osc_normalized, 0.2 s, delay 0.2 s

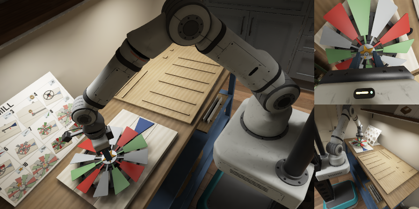R 457 431 87, 0 1 -100, 89 -45 0, 37. Base. Camera -30 615 744, 51 -50 -70, -78 -61 -13

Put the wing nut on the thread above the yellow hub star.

[0.000, 0.000, 0.000, 0.000, 0.000, 0.615, 0.15, 0.000, 0.000, 0.000]
